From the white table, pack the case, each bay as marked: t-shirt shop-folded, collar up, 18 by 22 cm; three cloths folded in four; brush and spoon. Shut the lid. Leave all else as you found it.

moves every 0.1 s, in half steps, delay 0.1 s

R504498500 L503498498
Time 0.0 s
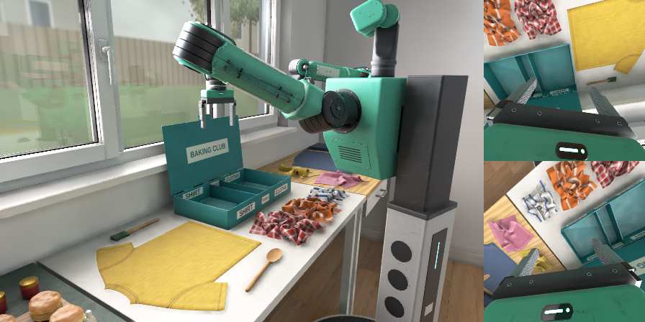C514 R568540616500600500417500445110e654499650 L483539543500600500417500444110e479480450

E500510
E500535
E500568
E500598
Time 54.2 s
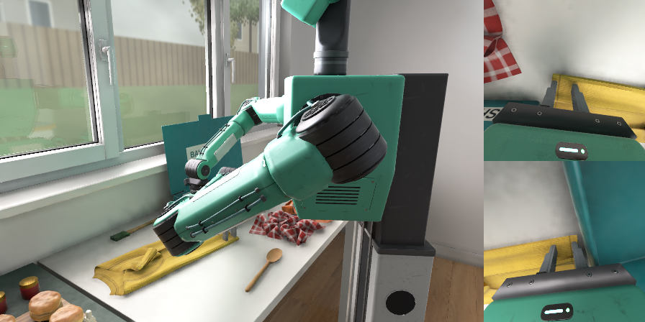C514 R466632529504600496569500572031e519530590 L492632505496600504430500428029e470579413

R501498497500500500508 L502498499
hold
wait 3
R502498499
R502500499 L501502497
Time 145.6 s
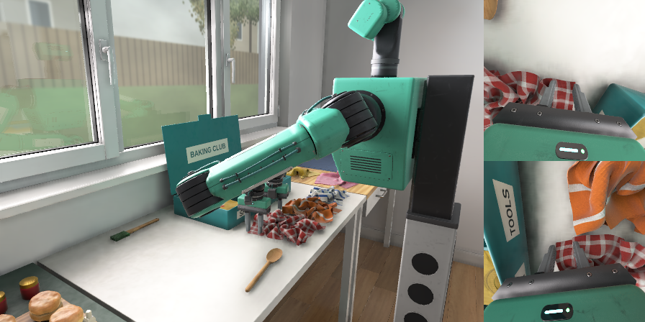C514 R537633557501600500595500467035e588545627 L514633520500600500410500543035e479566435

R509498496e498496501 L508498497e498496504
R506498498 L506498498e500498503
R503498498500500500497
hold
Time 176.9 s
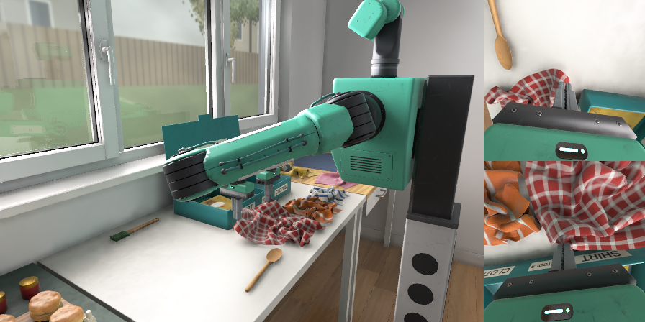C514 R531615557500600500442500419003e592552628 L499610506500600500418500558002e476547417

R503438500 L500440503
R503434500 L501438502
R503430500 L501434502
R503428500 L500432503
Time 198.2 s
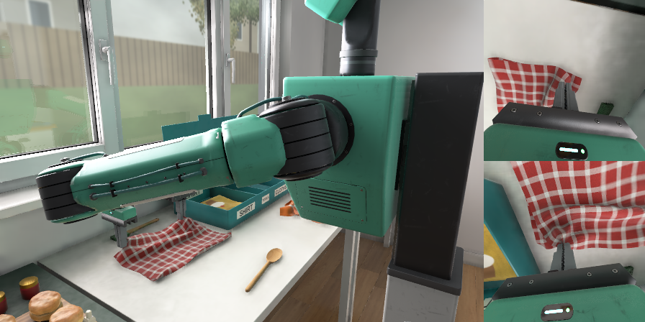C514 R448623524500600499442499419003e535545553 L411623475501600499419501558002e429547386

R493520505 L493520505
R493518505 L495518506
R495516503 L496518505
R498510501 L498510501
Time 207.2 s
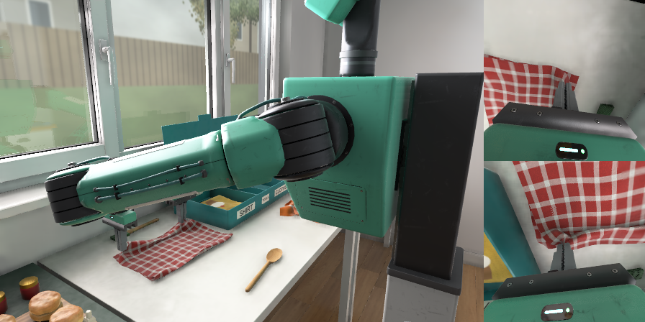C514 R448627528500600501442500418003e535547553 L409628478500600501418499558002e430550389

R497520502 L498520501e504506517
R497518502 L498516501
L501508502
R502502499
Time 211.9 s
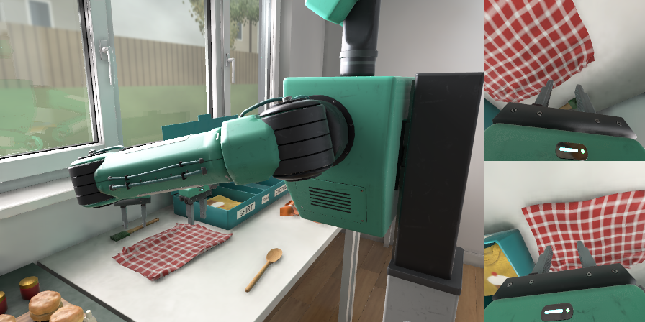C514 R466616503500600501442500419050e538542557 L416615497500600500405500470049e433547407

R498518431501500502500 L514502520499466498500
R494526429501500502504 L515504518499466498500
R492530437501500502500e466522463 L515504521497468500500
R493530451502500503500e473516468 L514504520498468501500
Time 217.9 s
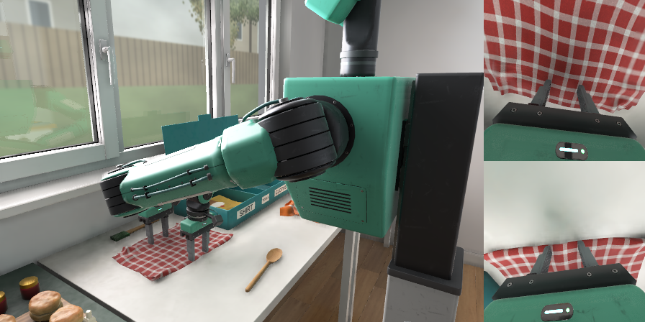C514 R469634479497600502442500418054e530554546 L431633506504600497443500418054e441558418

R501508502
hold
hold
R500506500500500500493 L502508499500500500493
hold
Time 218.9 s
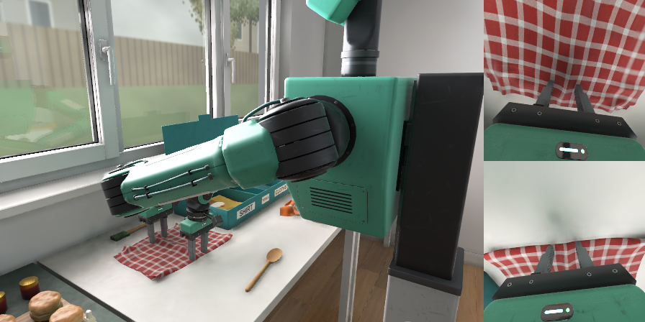C514 R469634479497600502442500418044e530554546 L431633506504600497442500419043e441558418

R503504500
R503504500500500500494 L502508499499500498495
R501506502
hold
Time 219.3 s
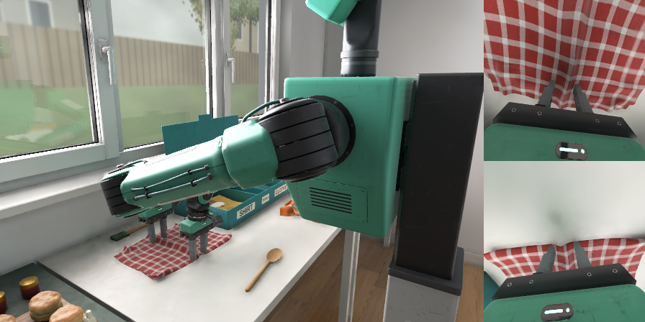C514 R469634479497600502443500418038e530554546 L431633506504600497442500419038e441558418

L503506498
R501506502500500500494 L503506498500500500494
hold
L500508497
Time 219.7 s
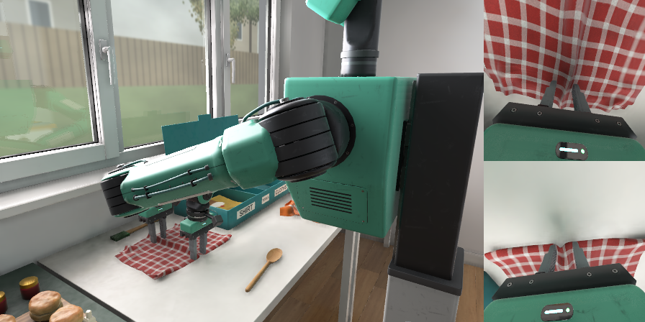C514 R469634480497600502443500418033e530554546 L431633506504600497442500419033e441558418

hold
R502506499500500500495 L502508499500500500495
hold
hold
hold
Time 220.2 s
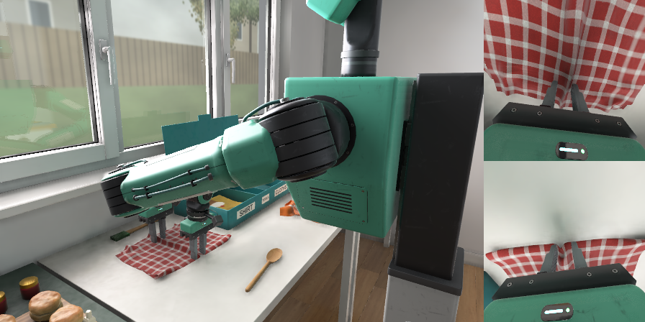C514 R469634480497600502443500418029e530554546 L431633506504600497442500419028e441558418

R503506500499500498494 L503506498499500498494
hold
L500508497
hold
R502506499500500500494 L503508498500500500495
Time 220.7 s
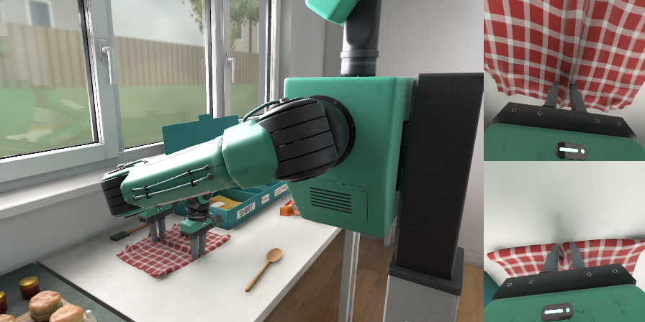C514 R469634480497600502443500418023e530554546 L431633506504600497442500419023e441558418

hold
hold
hold
R503506500500500500495 L500506497500500500494
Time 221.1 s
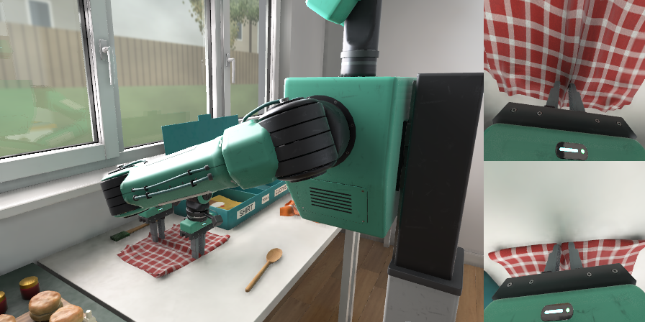C514 R469634480497600502443500418018e530554546 L431633507504600497442500418018e441558418

hold
L500508497
hold
R503506500500502500495 L500508497499500498496
hold
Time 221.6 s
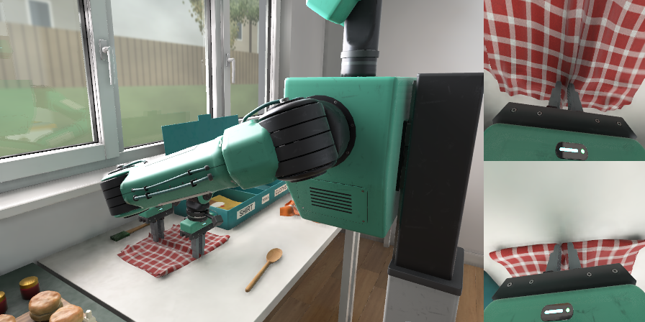C514 R469634480496600502442500418012e530554546 L431633507504600497442500419010e441558418

R502508499499500498500
hold
R502506499500500500494 L503508498500500500495
R502506499500500500494 L502508496500500500495
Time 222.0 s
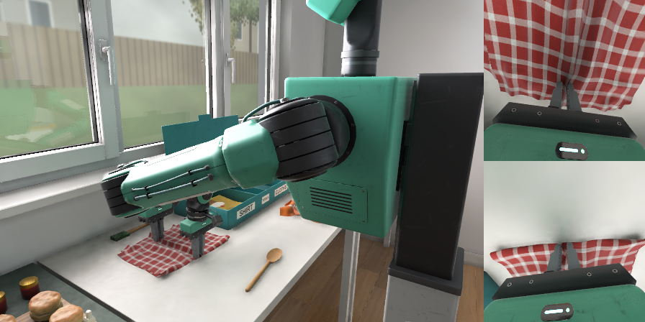C514 R469634480497600502442500418010e530555546 L431633506504600497442500418002e441558418

R502506499500500500495
R502506499500500500495
hold
L502506499
hold
L503508498
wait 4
L502506499
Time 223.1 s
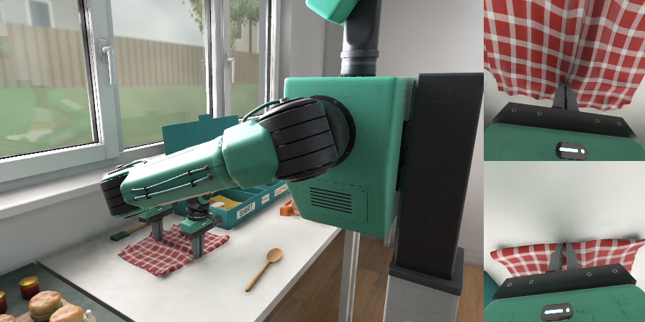C514 R468634480497600502442500418009e530555546 L431633506504600498442500418002e441558418

hold
L503508498
hold
hold
L502506499
hold
L503508498
hold
hold
hold
L502506499
hold
L503508498
hold
hold
hold
L502506499
hold
L503508498
hold
hold
hold
L502506499
hold
L503508498
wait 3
L502506499
hold
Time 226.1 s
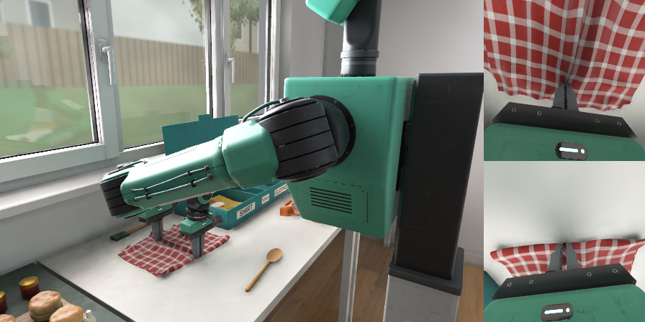C514 R468634480497600502442500418009e530555546 L431633506504600498442500418002e441558418

L503508498
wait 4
L502506499
hold
L503508498
hold
hold
hold
R502502499 L502502499
R503496500 L502498499
R503490500 L502490499
R503484498 L502484499
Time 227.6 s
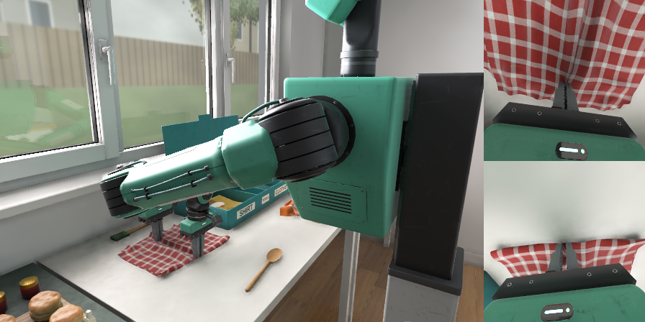C514 R468633480497600502442500418008e530554546 L431633506504600497442500419002e441558417

R503480498 L502478499
R503476498 L502474499
R502470499 L500470500
R502468499 L500468500
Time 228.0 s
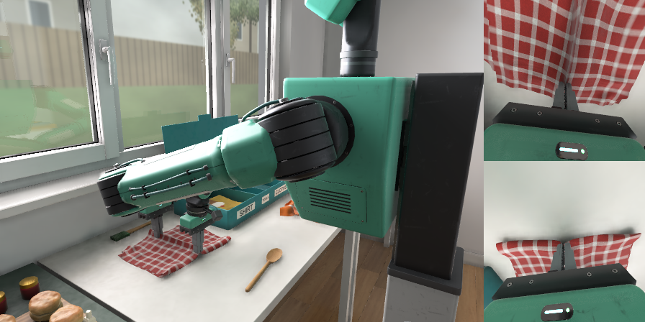C514 R469629480497600502442500418003e530552547 L431628506505600497442500418002e440556417

R502470499499500498500 L502470499
R504472499 L502474499
R503476498 L500478500
R502480499 L501480502
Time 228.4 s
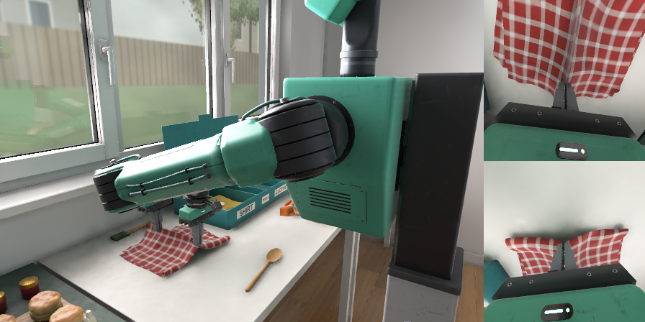C514 R469622480497600502442500418003e530549548 L431623506504600497442500419002e439554416

R502484499e497484502 L503482500498500501500
R503488500e500490503 L502486499
R503492498e500498500 L500492500500500500500
L500496500
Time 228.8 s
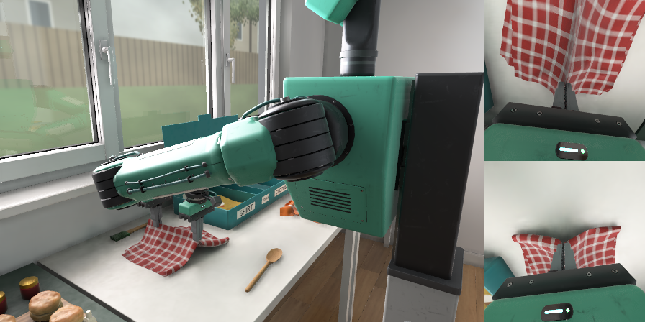C514 R469619480497600502442500418003e530547548 L431620506504600496442500419002e438552416

hold
hold
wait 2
R502494499 L502494499
R502488499 L502488499
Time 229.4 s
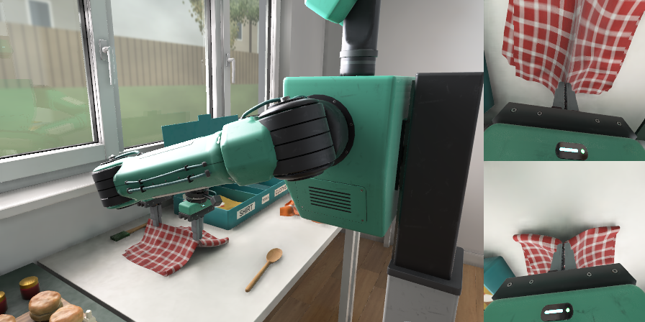C514 R469619480498600502442500418003e530547548 L431619506505600496442500418002e438552416

R502484499 L502482499
R503480500 L502480499
R502476499 L502476499
R502472499 L503472498
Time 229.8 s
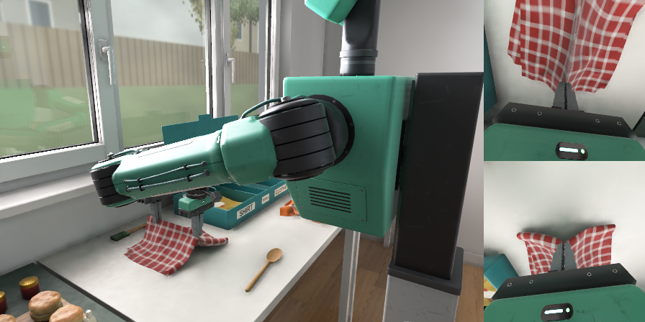C514 R468615480497600502442500418003e530545549 L431615506505600497442500418002e438550416

R503470498 L503472498e496482501
R502472499 L502472499
R502474499 L502474499
R502478499501500502500 L502478499
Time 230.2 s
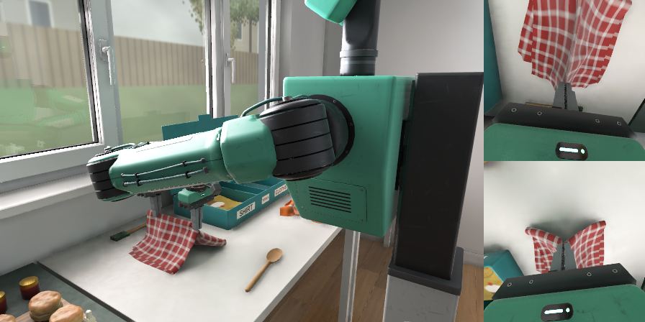C514 R469609480498600502442500418003e529542549 L431609506505600497442500418002e436547415

R502482499 L502482499
R502486499 L503486498501500502500
L503490498
hold
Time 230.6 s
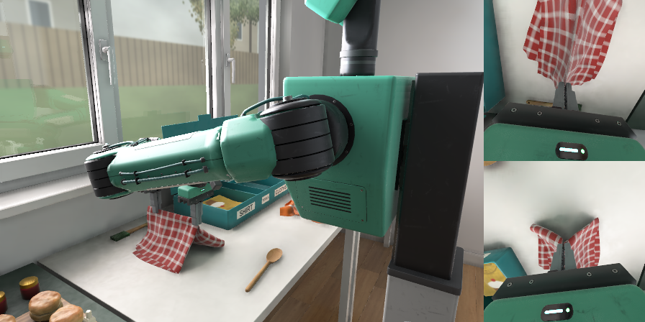C514 R468606480497600502442500418003e529541550 L431607506504600497442500418002e436546415

hold
hold
hold
hold
R505504504 L503504505
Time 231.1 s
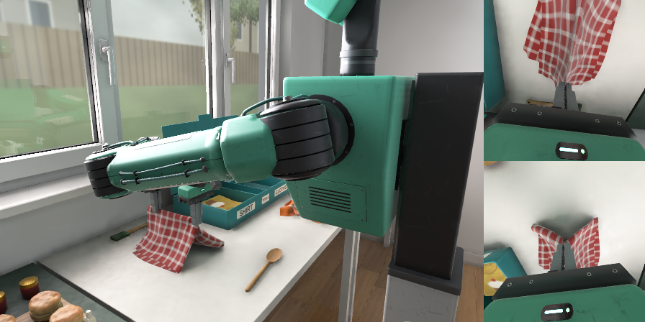C514 R468607480497600502442500418003e529541550 L431607506504600497442500418002e436546415

R509508509 L507510510
R509514513 L509514513
R509516513 L509516513
R510520515 L509522516
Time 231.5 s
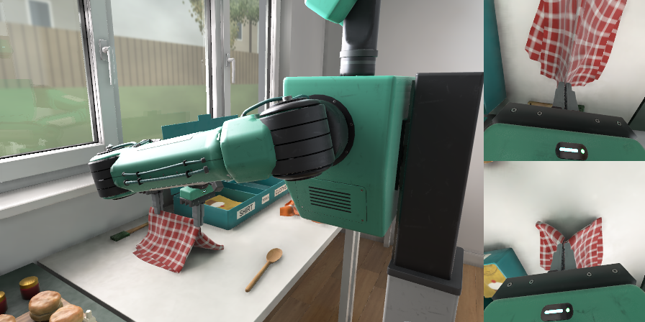C514 R470610482497600502442500418003e532542551 L433610509504600497442500418002e438547418

R512526516e514510510 L513526518
R514532520499500498500e514510510 L514532520
R514534520 L512536521
R513536518500502500500 L511538519
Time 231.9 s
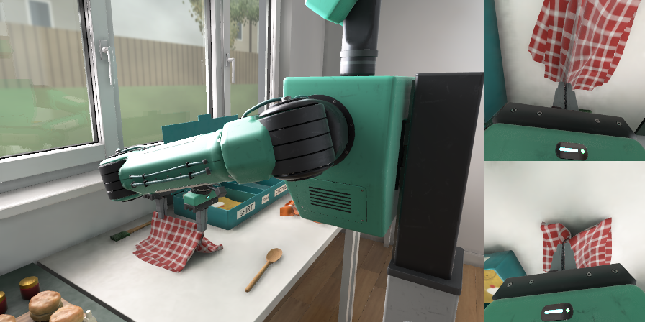C514 R472617487498600502442500418003e535545554 L435617513504600497442500418002e441551423

R512536516 L513536518
R510534515 L512536516502500499500
R509532513 L509532513
R509526513 L507526510
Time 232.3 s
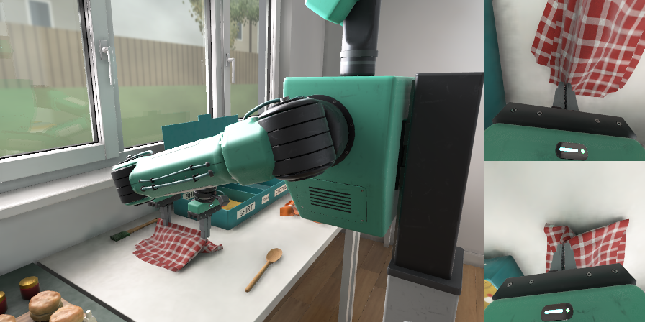C514 R474624490498600502442500419003e537548555 L437624517505600497442500418002e444554426

R509520509 L507522507
R508516504 L506518505
R505514504500500500511 L503514505500500500512
R504508502
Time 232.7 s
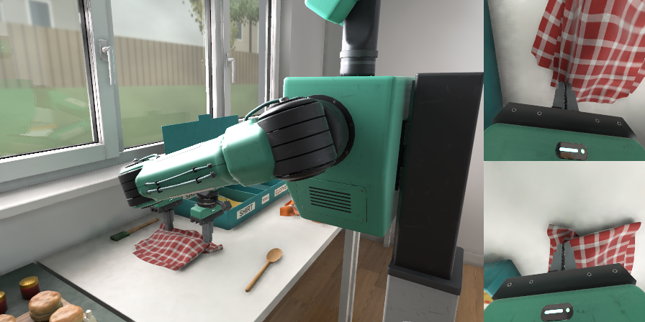C514 R475629492498600502442500419011e540551556 L438630519505600497442500418010e448557429

R503502500 L502500499
hold
hold
hold
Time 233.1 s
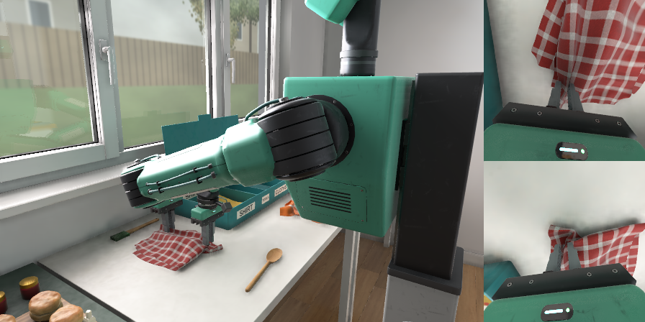C514 R475629492498600502442500419014e540551556 L438630519505600497442501418014e448557430

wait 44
R502498499500500500514 L502498499501500502514
R502496499 L502496499
R502494499500500500516 L502492499500500500510
R502486499 L500482497e497486507
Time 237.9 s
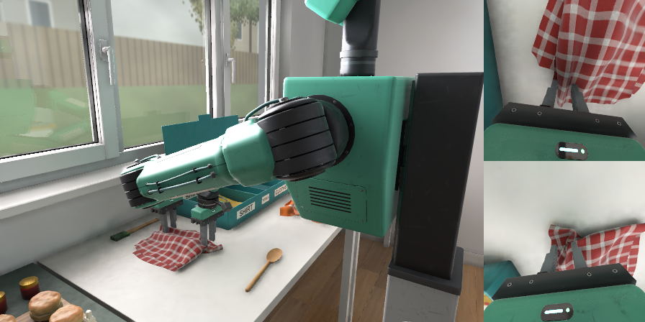C514 R475629492498600502442500419030e540551556 L438630519504600497442500418030e448557429

R502476499 L498472497501500502503
R503468500 L494464495
R505464504500500500504e500478507 L493460493501500502500
R506464508e502474510 L485464486501500502500
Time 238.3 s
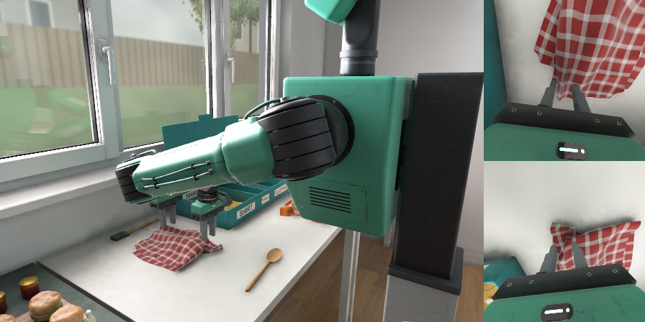C514 R476623493498600502442500419034e541547557 L437623518503600498442500418033e445553428

R506464513 L479470481502500503500
R508468521499500498500 L471478469
R507470534498500497500 L464480459501500502500
R506478537 L463486455501500502500
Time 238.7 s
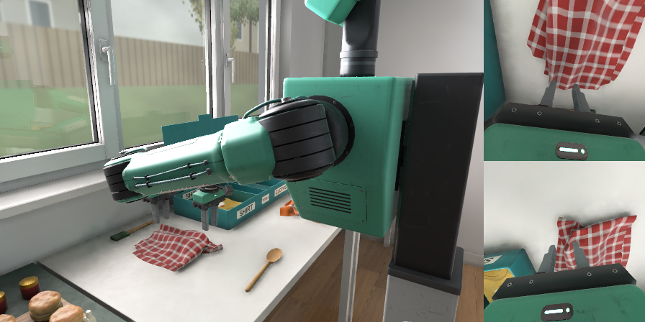C514 R477617497498600501442500419034e543544560 L431618514502600499442500418033e442551423

R504484537499500498500 L466490458501500502500
R503488532499500498500 L471494462501500502500
R504492527 L478498469e488494476
R503496515 L487498482
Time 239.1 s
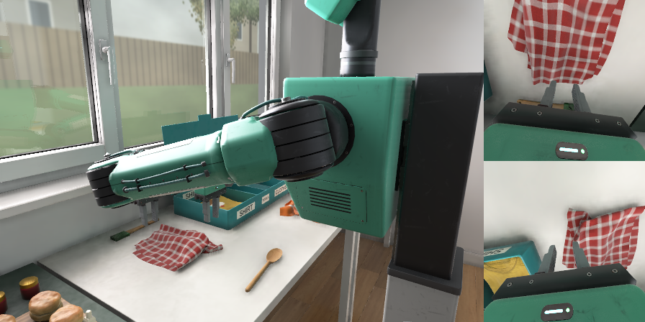C514 R478613506500600500442500419034e549541564 L424617504501600500442500419033e436550412

hold
L502498499
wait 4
R500500497
hold
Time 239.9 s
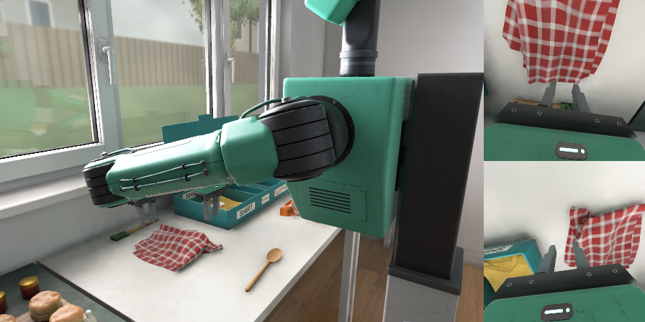C514 R478613506500600500442500419034e549541564 L423617504501600500442500419033e436550412

hold
hold
L495504496
L487512492501500502503
L482520488
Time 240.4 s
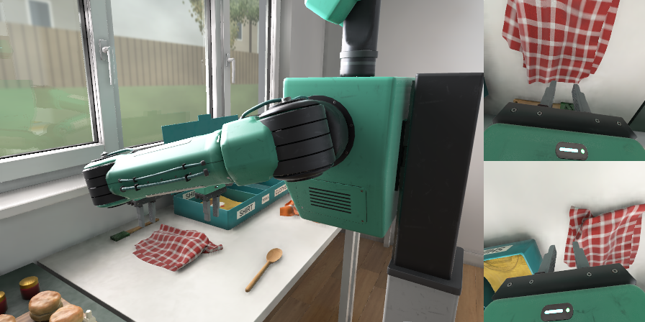C514 R478614506500600500442500419034e549541564 L422618503500600500442500418033e436550412

L480526489
L483534490
L490540492
L497538495
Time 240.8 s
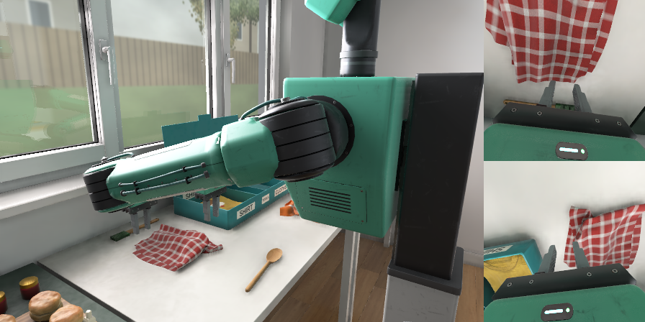C514 R478614506500600500442500419034e549541564 L418625502500600500442500418036e437554411

L499534496498500501503
L500530497
L500522497
L502510499
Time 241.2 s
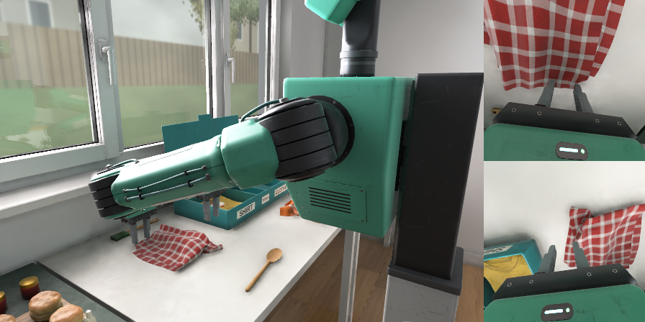C514 R478614506500600500442500419034e549541564 L417632501500600500442500419039e439557412

hold
L502498499501500502497
hold
L500498497500500500490
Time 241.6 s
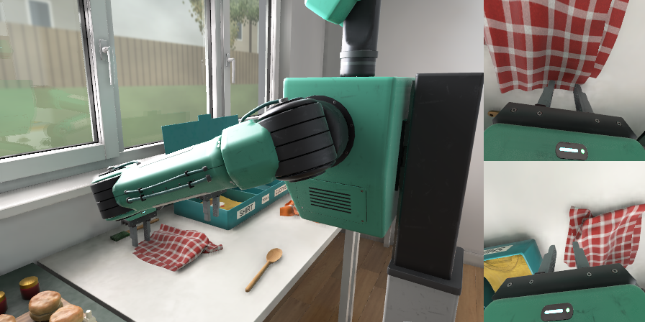C514 R478614506500600500442500419034e549541564 L417633501499600500442500419038e439557412

hold
L502498499500500500510
hold
hold
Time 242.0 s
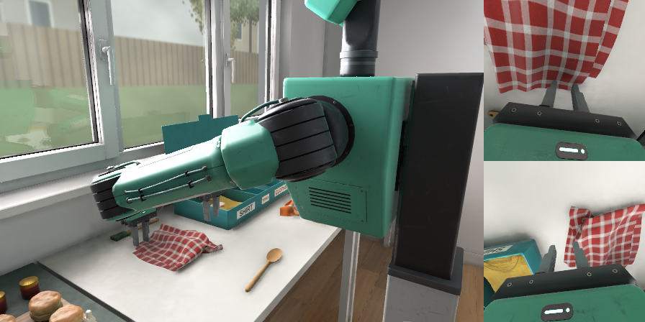C514 R478614506500600500442500419034e549541564 L417633501499600500442499419038e439557412

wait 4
L502498496
hold
hold
hold
L502500499
L502504499
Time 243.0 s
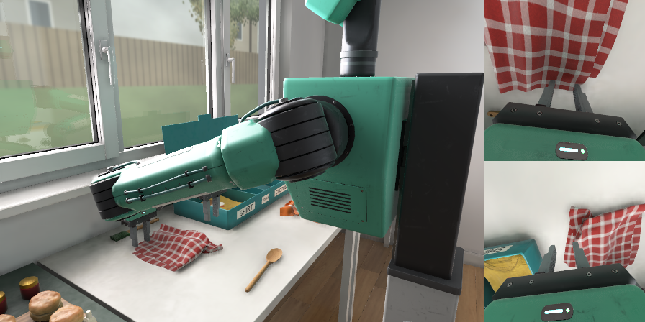C514 R478614506500600500442500419034e549541564 L417633501499600500442499419038e439557412

L502508499
R502498499 L502510499
hold
L502508499
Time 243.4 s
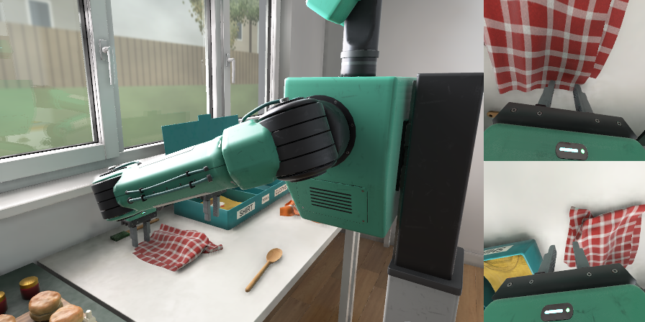C514 R478613506500600500442500419034e549541564 L417633501499600499442499419038e439558413

L502508499502500499495
hold
hold
L503506498
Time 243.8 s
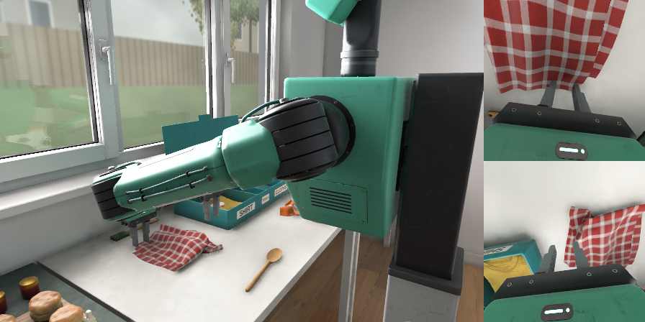C514 R478614506500600500442500419034e549541564 L417633501500600500442499418033e439558413

L503506498502500499495
hold
hold
L503508500
L503508500500500500496
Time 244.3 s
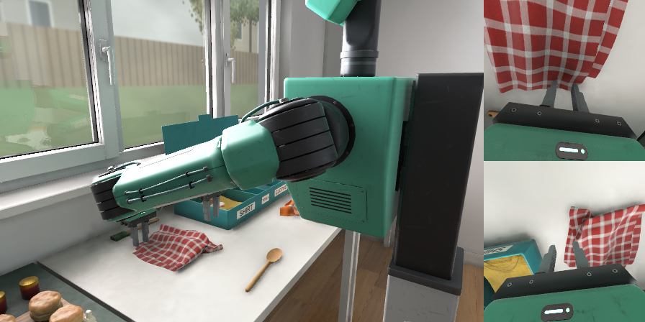C514 R478614506500600500442500419034e549541564 L417633501500600500442500418029e439558412

hold
hold
hold
L504506499503500500495
